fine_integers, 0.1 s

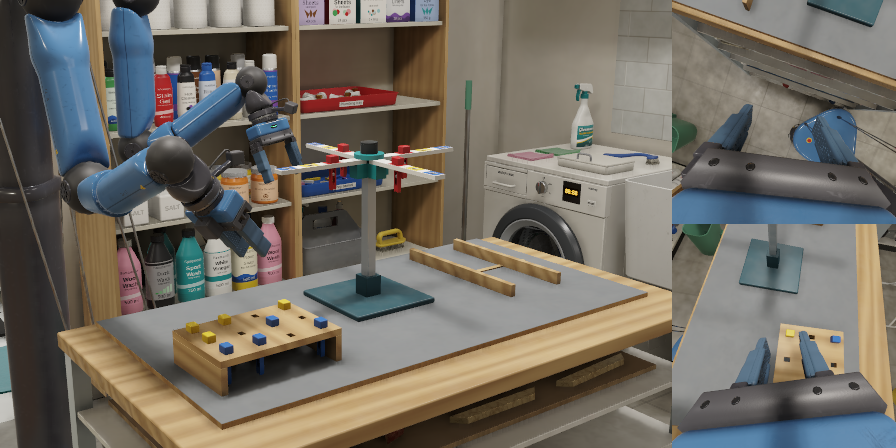R 486 -381 187, 45 48 -75, 85 -49 19, 42. L 422 196 197, 36 -16 -92, -60 -80 -9, 84. Base. Camera 843 -1802 612, -14 96 -26, 99 15 0
48603,-38059,18661,-23619,-14731,-10061,4188,42186,19638,19681,28764,-9878,6183,8438,0,0,0

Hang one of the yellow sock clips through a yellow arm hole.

45339,-41136,16091,-23861,-13340,-10075,4188,42185,19633,19681,28770,-9879,6180,8438,4,25,1
